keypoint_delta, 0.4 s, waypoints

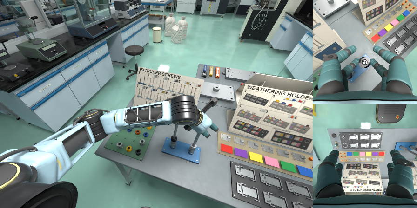R 501 255 72, 0 100 0, -95 0 32, 112, tips 19 -66 131, 19 66 131, -19 66 131, -19 -66 131. L 195 430 298, 56 77 32, 50 0 -86, 36, tips 19 26 132, 19 -26 131, -19 -21 133, -19 20 133. Base. Head 19 46. Camera 687, 0 72 70, 100 0 0

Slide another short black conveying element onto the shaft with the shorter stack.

R500500500 L480595487532459525530459523t500500500i500500501m500510497r500489497 B500500500
